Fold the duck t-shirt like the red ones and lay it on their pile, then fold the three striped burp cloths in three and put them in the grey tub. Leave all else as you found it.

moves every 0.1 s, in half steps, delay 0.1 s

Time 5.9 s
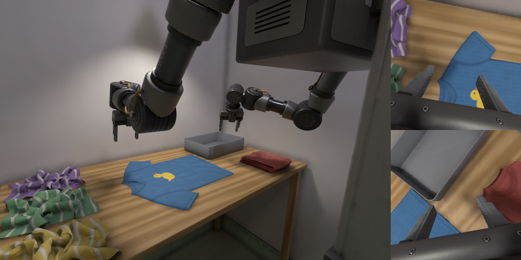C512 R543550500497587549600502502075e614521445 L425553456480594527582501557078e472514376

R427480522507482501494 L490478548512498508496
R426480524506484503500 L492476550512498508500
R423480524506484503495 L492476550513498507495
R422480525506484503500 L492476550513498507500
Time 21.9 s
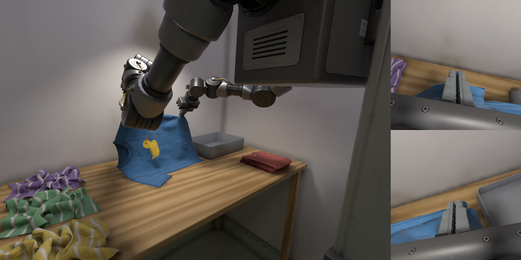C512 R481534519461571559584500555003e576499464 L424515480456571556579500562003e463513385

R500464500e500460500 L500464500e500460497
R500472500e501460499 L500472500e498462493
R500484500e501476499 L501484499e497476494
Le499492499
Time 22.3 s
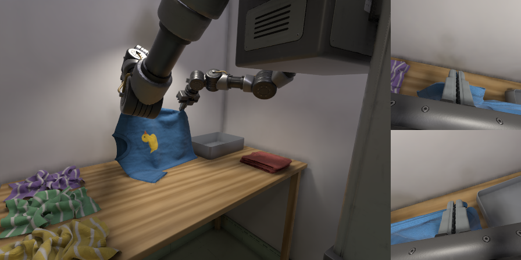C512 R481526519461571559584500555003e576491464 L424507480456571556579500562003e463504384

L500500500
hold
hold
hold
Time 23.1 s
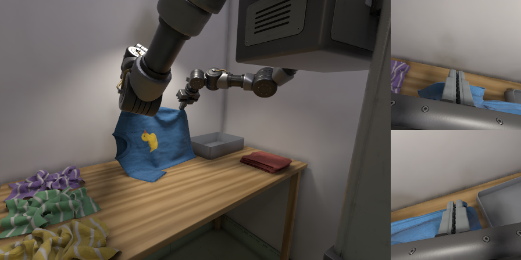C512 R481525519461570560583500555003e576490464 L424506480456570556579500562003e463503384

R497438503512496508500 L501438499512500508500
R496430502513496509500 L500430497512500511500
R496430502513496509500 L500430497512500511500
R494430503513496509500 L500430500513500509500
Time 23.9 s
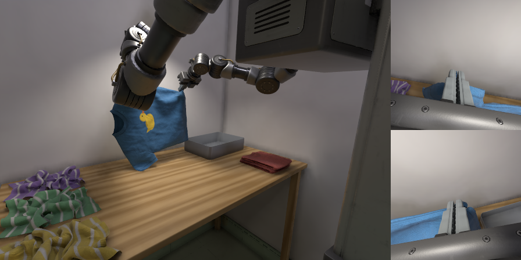C512 R479498520450553568581500559003e581485470 L424479480448553566579500562003e458499385

R496434502512496508500e508480515 L500434497510500510500
R496446502510496507500e505482513 L501446499509500508500
R499462501507496504500e505486510 L500460500507500504500
R500480500503498503500 L500478500506500503500
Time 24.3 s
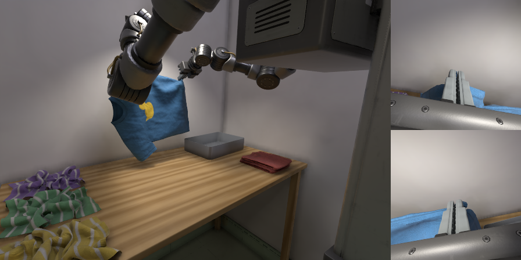C512 R479484521445544571579500561003e583481474 L424465479444544570579500562003e455495386

R500492500501500501500 L500492500
hold
hold
hold
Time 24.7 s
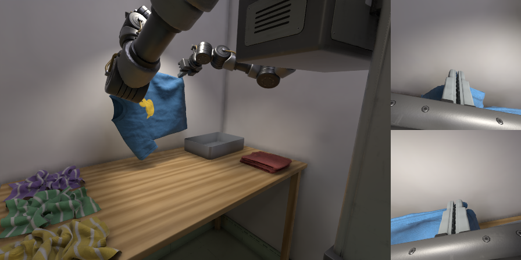C512 R479481521444542571579500562003e583480475 L423462479444542571579500562003e454494386

hold
hold
hold
hold
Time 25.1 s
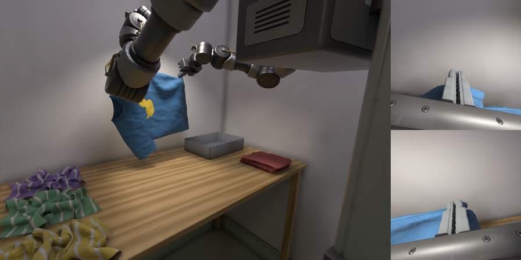C512 R479482521444542571579500562003e583480475 L423463479444542571579500562003e454494386

hold
hold
hold
hold
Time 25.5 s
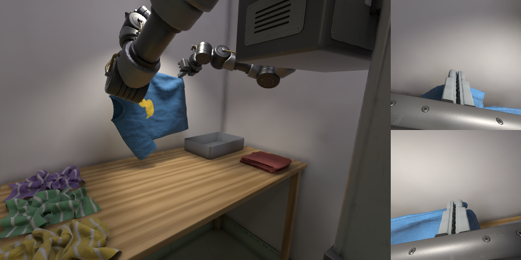C512 R478482521444542571579500562003e583480475 L423463479444542571579500562003e454494386

hold
hold
R505508494 L507508493
R511518486 L512518484
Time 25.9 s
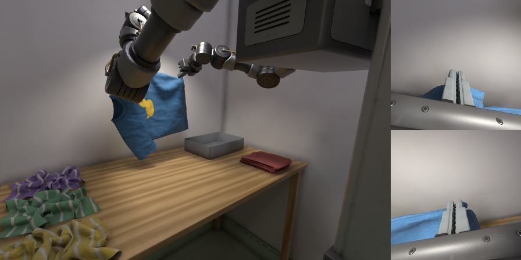C512 R479482521444542571579500562003e583480475 L423463479444542571579500562003e454494386

R518530478 L518526475
R523534472 L523532470
R526538469 L526536467
R526534467 L527534465
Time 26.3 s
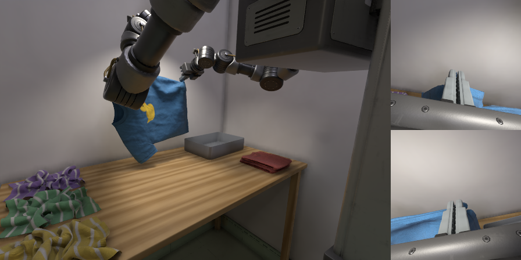C512 R482487517444542571579500562003e588483475 L427468475444542571579500562003e454499381

R527530465499500499500 L529532464499500499500
R529528464 L530528462496500499500
R530526462499500499500 L531526461
R533524459497500497500 L531524461499500499500
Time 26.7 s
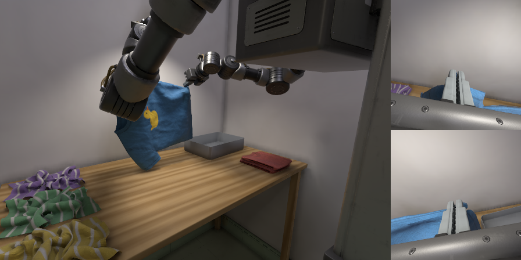C512 R488494509444543571579500562003e594487475 L433475467444543571579500562003e456505374

R533524459 L531522461497500497500
R531522458499500499500 L534524458
R533522459499500499500 L534524458
R533524459497500497500 L530524459499498499500e513522471
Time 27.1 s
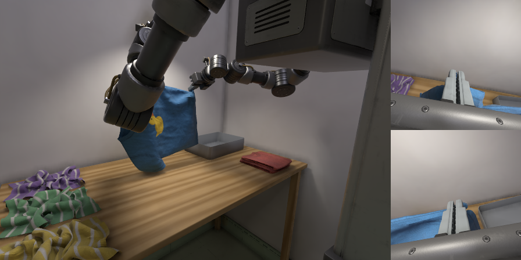C512 R495499501445545570579500562003e600490475 L440480458445545570579500562003e460511368

R530526462 L530524462497500497500e522524477
R530526462497500497500 L531526464497500497500
R529528464 L529530464497500497500
R526534464496498499500 L526532464497500497500
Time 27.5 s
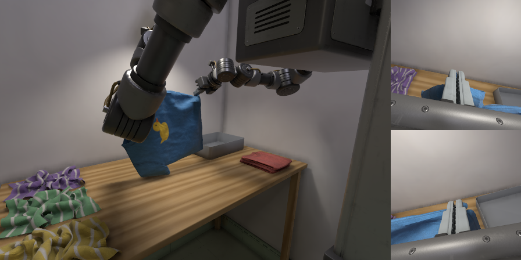C512 R501505492446547570579500562003e605488477 L447486450445546570579500562003e462515361

R526532467497500497500 L527534465494500497500
R527536465496500496500 L527534465
R526534467496500496500 L529536467497500497500
R526538467 L527538468496500496500
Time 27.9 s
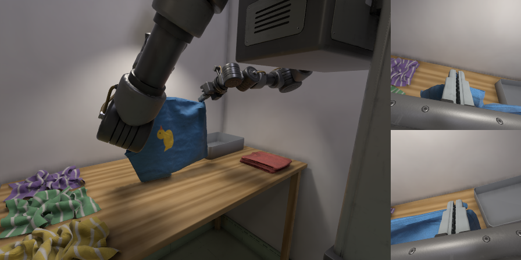C512 R507512485446549569579500562003e607485480 L453493442446549568578500562003e463518353

R526538467497500497500 L524538468496500496500
R524538468496500496500 L524540468497500497500
R523542467 L524542468497500497500
R524542468496500499500 L524542468496500496500
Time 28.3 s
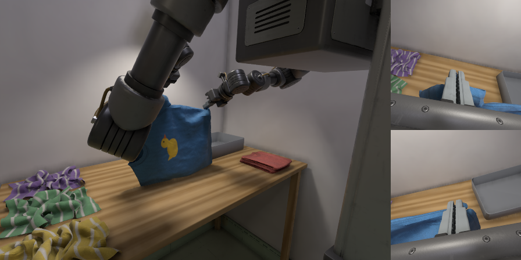C512 R513520478448552567579500562003e606481482 L458501435447552567579500562003e463520345

R525542471496500496500 L523542470496500496500
R524548468496500496500 L525546471494500497500
R523546470497500497500 L525546471
R519542474497500497500 L522546474497500497500
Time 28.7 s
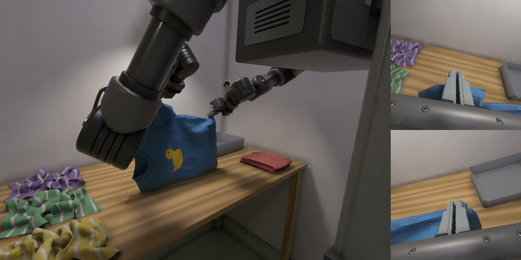C512 R518530471449555566579500562003e602476483 L463510428448555565578500562003e463521337

R518538478496500496500 L516538477497500497500
R514526485 L512528484497500497500
R510516493 L507514493
hold
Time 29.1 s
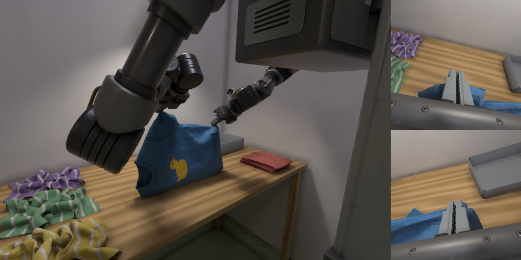C512 R521537466449557565579500562003e598475483 L467518424449557565578500562003e462520333

hold
L500500500
hold
hold
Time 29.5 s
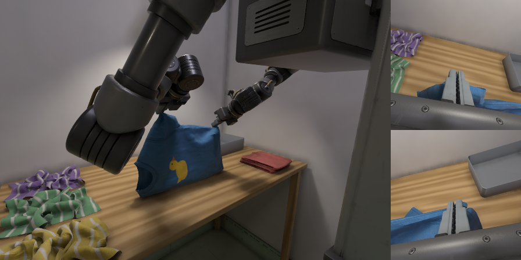C512 R522538466450557565579500562003e598475483 L467519423449557564578500562003e462520333

hold
hold
hold
hold
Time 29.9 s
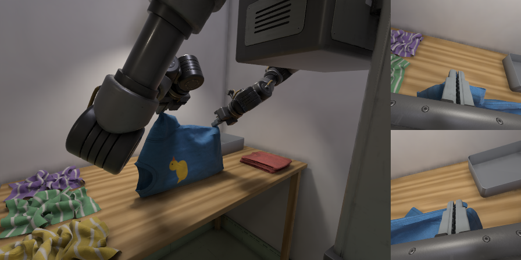C512 R522538466449557565579500562003e598475483 L467519423449557564578500562003e462520333

hold
hold
hold
hold
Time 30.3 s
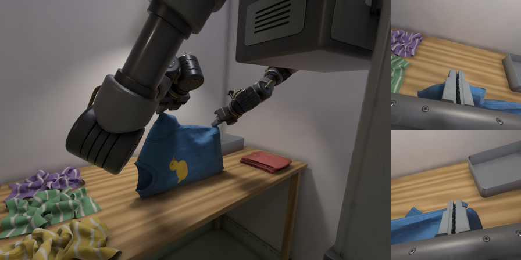C512 R522538466449557565579500562003e598475483 L467519423449557564578500562003e462520333

R505508494499500499500 L505508494499500499500
R511518486496500496500 L509518487496500496500
R518528478493500496500 L518528478494500495500
R522536474491500495500 L522536474493500496500
R522540471493498493500 L523540470491500495500
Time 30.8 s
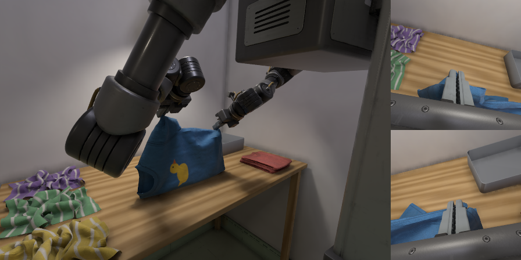C512 R524542464451560563579500562003e599478482 L469523421451560563578500562003e463521331

R525542471493500493500 L522542471491500492500
R522540471491500495500 L523540472491500492500
R522540471491500495500 L523542472491500495500
R522540471493500493500 L525540471491500495500
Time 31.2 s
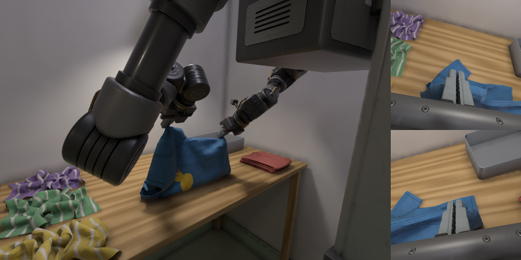C512 R529550457454566559579500562003e601484479 L474531415454566559578500562003e466522326

R523540470491500492500 L523540470493500493500
R525540471490500493500 L522540471491500492500
R525540471491498495500 L522542471490500493500
R522540471493498493500 L525542471491500495500
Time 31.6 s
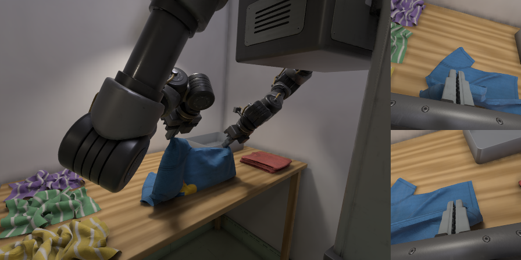C512 R533559451457572555579500561003e604491475 L479540409457571555578500562003e467522321

R522540471493500493500 L522540471493500493500
R523540472491500495500 L522540471491500492500
R523540470491500495500 L523540470490500493500
R523540470493500493500 L525540471491500495500
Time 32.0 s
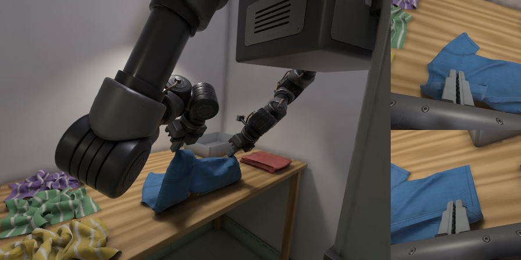C512 R538568445460577550578500562003e607496472 L484549402460577550578500562003e468522318

R523538472493500493500 L523540472493500493500
R519532477493500496500 L518532478494500495500
R515522484494500497500 L512522484496500496500
R507510493 L507512490497500497500
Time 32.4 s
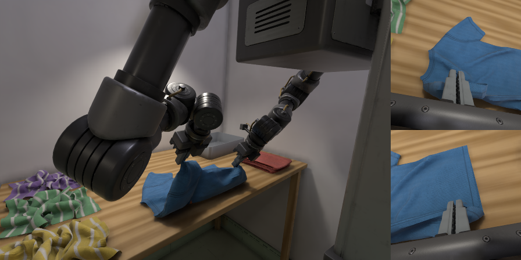C512 R543576439464581546579500562003e610502468 L489557397464581546578500562003e469522317

R503504497
hold
L500500500
hold
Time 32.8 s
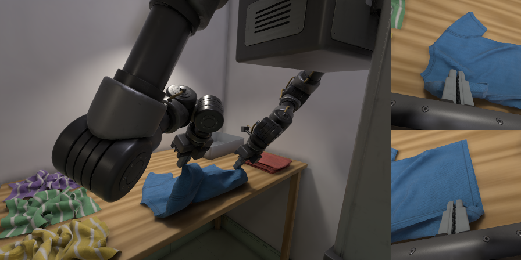C512 R544577438464582545579500562003e611503467 L489558395465582545578500562003e469522316

hold
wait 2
R500502503 L497506506
R500506503499502499500 L495514511e478494523
R499510504499504499500 L492522517e462486538
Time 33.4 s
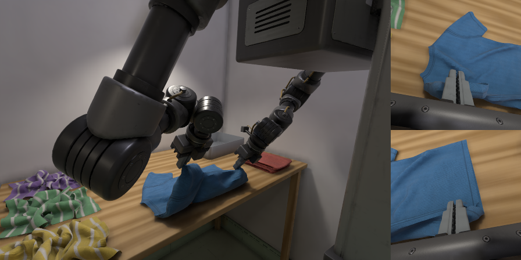C512 R544577438464582545579500562003e611503467 L489559396464582545578500562003e468522317

R499512504499506499500 L489526520e452480551
R497512506499506499500 L488530522e451476561
R500514506499506499500 L488532522e453474568
R500512506499506499500 L489532520e454468575
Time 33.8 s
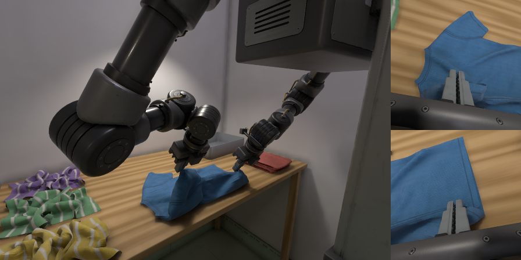C512 R544580439468583546581500558003e614507464 L487565400464582545578500562003e459518328

R500512506499506499500 L489532520e457462586
R500514506499506499500 L489530520499500499500e459454596
R499512504497504500500 L491530519497500497500e457438610
R500512506497504500500 L491530516e454418622
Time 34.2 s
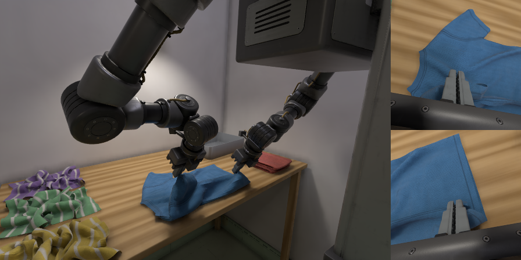C512 R543583441470584546584500554003e616510461 L485571405465582545578500562003e450510347

R500512506500506500500 L489530514496500499500e465416613
R500512506500506500500 L488530513e481424602
R497512506500506500500 L489530514496500496500e496438584
R499514504499506499500 L488532516e502456562
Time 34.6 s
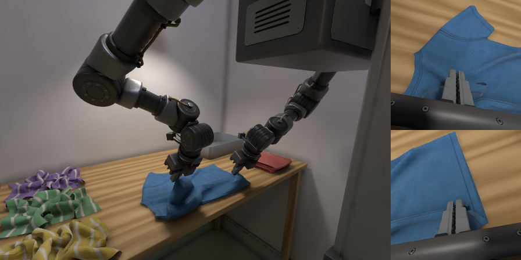C512 R543586442472584546586500551003e617511459 L482578408465583544578500562003e443494371

R499514504499506499500 L489534517e504472539
R500514506500506500500 L491534516497502497500e505484521
R497514506500508500500 L491532516e505494510
R497514506 L492528514e504502504
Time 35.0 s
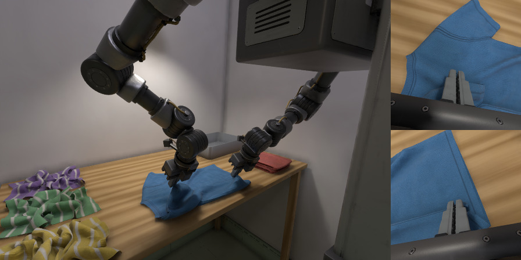C512 R543589443475584547588500547003e618514456 L480585412466584542578500562003e444487381

R499510504500504500500 L493522513499500499500e503506500
R499506504 L496512507e501504499
R500502500500502500500 L500504503
hold
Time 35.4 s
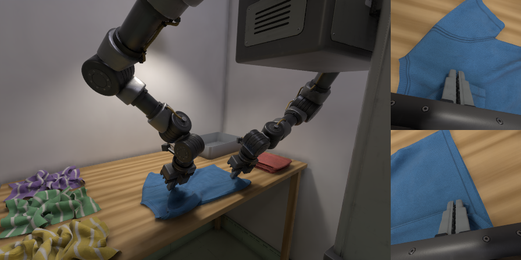C512 R543591444476585548590500544003e617515455 L478589415467585542578500562003e444488381

L501500499
hold
R500502500500500500510 L500502500500500500510
L497506503e500504494
R501504501500500500525 L497508503500500500525e498506490
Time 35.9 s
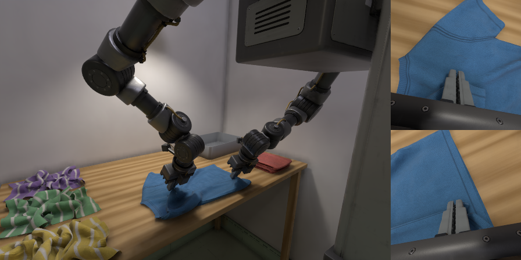C512 R543591444477585548590500544003e617515455 L478589415467585542579500562003e445488381

L499506501e498508487
R500502500500500500512 L499504501500500500512
hold
L500500500
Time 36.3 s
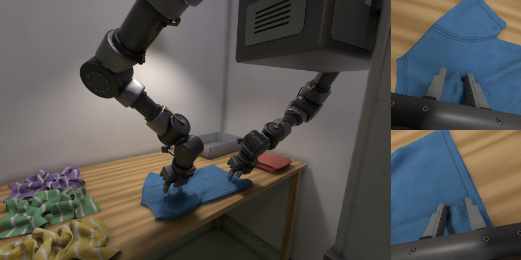C512 R543591444477585548590500544039e617515455 L478591415467585542578500562039e444489379

hold
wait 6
L499500499
hold
hold
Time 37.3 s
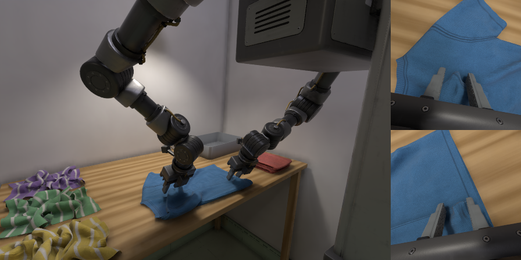C512 R543592444477585548590500544039e617515454 L478591415467585542579500562039e444489379

hold
R496476504 L497478506e485498481
R490450510 L493456510e472500457
R486442517500494497500 L489446514497504500500e469502446
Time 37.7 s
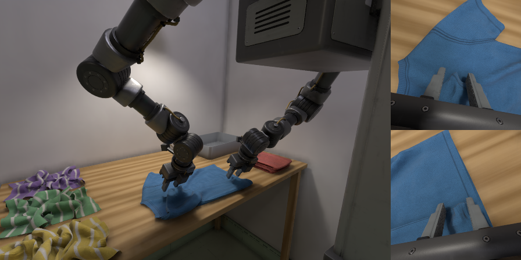C512 R542588445476585548590500544039e617515455 L477588416467585542578500562039e443489377

R484448520498486496500 L484446520497510500500e472494457
R484462523497476492500 L484458523493518502500e477478487
R482474525497468489500 L487474526490526502500
R484482526498466487500 L487482526487532502500
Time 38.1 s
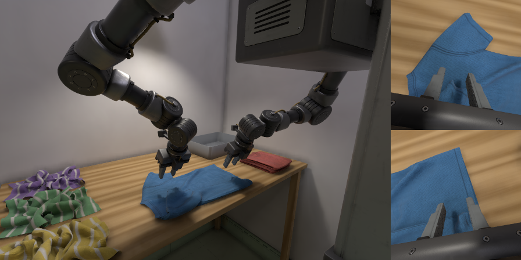C512 R538578449475587543583497556039e624517452 L474578420471586541584503554039e437487369

R482482525498466487500 L484484526487532502500
R481482523498464487500 L484486523487532502500
R482484525498464487500 L485488522487532502500
R484486526498466487500e464524445 L484486523486532500500e492462520
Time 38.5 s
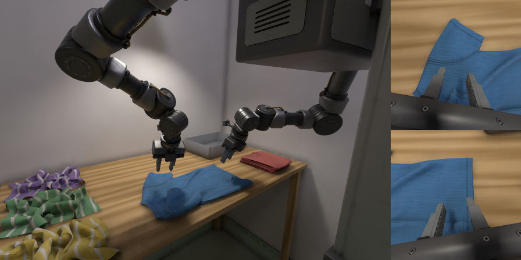C512 R535575454473590534564491576039e627525438 L471575425479590539595508531039e434479373

R487488526498466487500e450520448 L485488525486532500500e494462521
R488488527498466487500e440514452 L487490526487530502500e496466521
R488490524498464487500e431508457 L485490525487530502500
R487490523498464487500e425498466 L485490525487532502500
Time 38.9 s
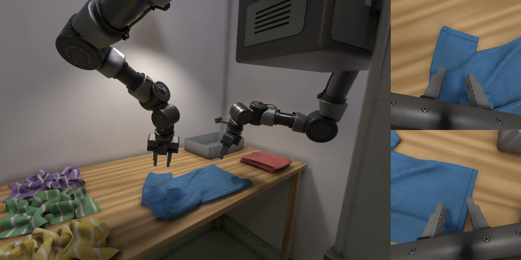C512 R532572459473593526545488589039e617529426 L468572430486593535599511511039e433472377

R487490523497466486500e423492477 L484492523487532502500
R487490523497466486500e423488485 L484492523487532502500
R488492522498466487500e435488488 L485492522487530502500
R493496513498480493500e467496485 L492496514492518500500
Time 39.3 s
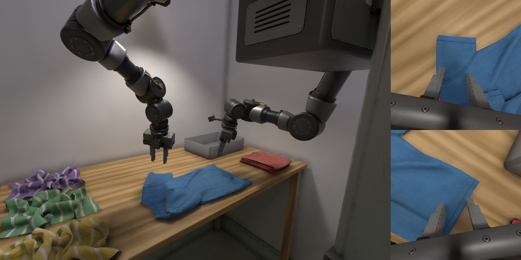C512 R529570464477596516515487598039e601528420 L464570436493596527598512482039e433466381

Re497504483 L497498506
Re512508484
Re514508485
Re515506487
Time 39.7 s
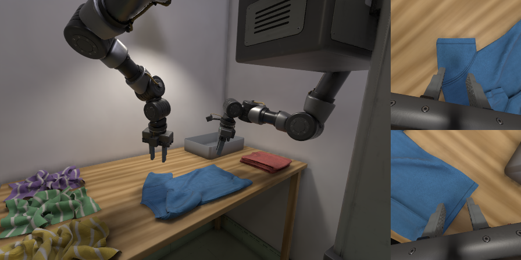C512 R528570465478597514509488599039e597528416 L464570437495597525597511477039e434464383

Re515506490
R497498506500492497503 L496500504497506500503
R495498514500478492500 L491498513493518502500
R492496517500476492500e472490509 L488494519493522502500
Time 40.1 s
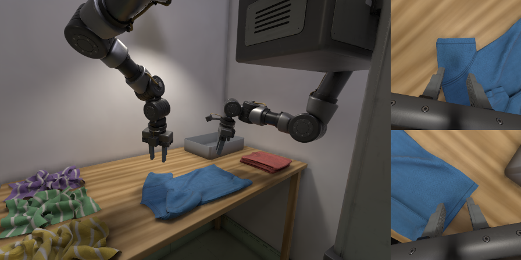C512 R528570466479597513504488599039e598529414 L463570437495597524596511474042e434464384

R495498511498486496500e490498502 L495498511494512500500
Re505502494
hold
Re511504497
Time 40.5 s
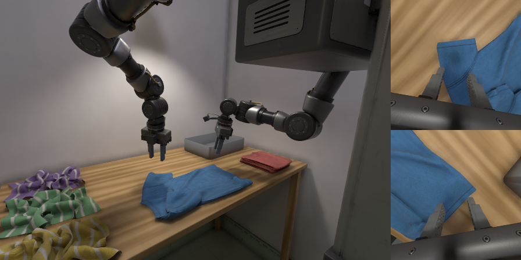C512 R527570468481598510495489599042e595528415 L462570440497598521593510466042e435462386

hold
L499500501
R496498507500492497500e499500507 L493498507497510500500
R493496516500476492500e482492519 L488496516492522500500
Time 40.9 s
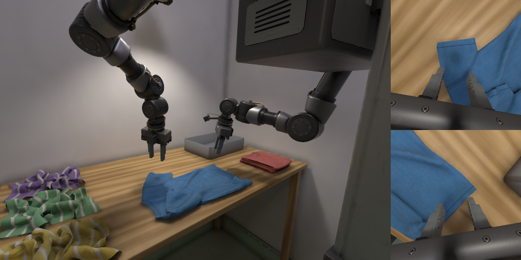C512 R527570468481598510494488599042e596528414 L462569440497598521593510465042e435462386

R493496516498476490500e478490521 L491496516492520500500
L496498510496510502500
hold
hold
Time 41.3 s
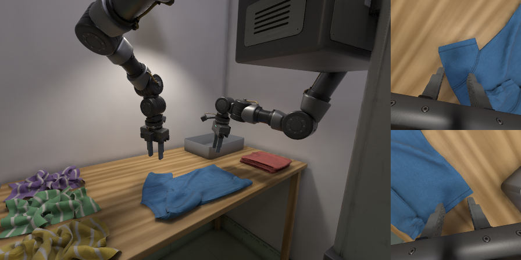C512 R526569471485599507482490598042e593527417 L460569443499599517588509454042e437460390

R500498500501494499500 L499500501500504500500
R496500510500482494500 L492500512494516500500
R491500522497470489500 L485500522487526502500
R488498527495464487500 L482498527487530502500
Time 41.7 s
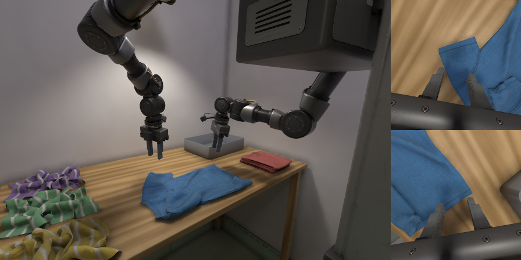C512 R526569472487599506473491596042e592526419 L459569444499599514584508447042e438460391

R491498527495464487500 L481498529487532502500
R492498523498466487500 L481498526487532502500
R495496520498468487500 L484498523487530502500
R495498517498472490500 L488498519490524502500
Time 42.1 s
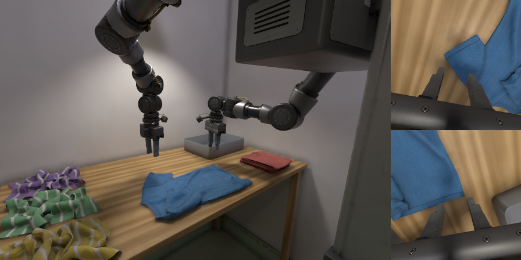C512 R523569477496600501448497585042e585521426 L455569450501600504570503428042e445459399

R496500513498482493500 L492498514493516502500
R499500507500492497500
L499500501
hold
